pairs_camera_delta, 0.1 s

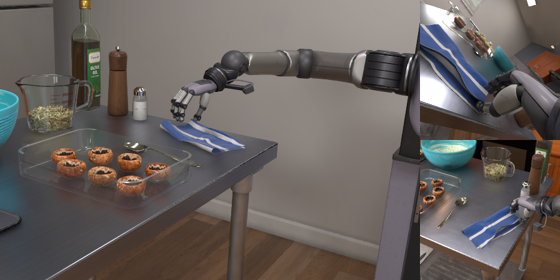R -56 -51 1400, -34 94 4, -69 -22 -69, 30, tips 13 18 104, 18 60 105, 3 60 106, -10 61 102. Camera 1328, 5 -95 -30

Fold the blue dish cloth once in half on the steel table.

position x=+3 y=-9 z=-1 rotation rx=+6.2 ry=+2.7 rz=-7.3 grip=+1 thumb thumb_x=+0 thumb_y=-1 thumb_z=+0 index index_x=+0 index_y=+1 index_z=+0 middle middle_x=+0 middle_y=+0 middle_z=+0 ring ring_x=+0 ring_y=+0 ring_z=+1
